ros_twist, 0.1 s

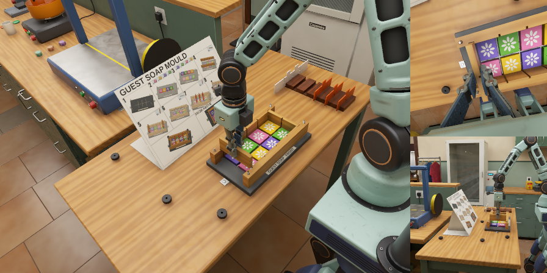R 388 84 111, 0 1 -100, 0 -100 -1, 11. Base. Camera -33 522 774, 56 -44 -70, -69 -72 -10

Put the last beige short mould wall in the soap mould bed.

twist: {linear: {x: 0.000, y: 0.001, z: -0.013}, angular: {x: 0.00, y: 0.00, z: 0.00}}
gripper: {position: 0.000}
cmd_vel: {linear: {x: 0.000, y: 0.000}, angular: {z: 0.00}}
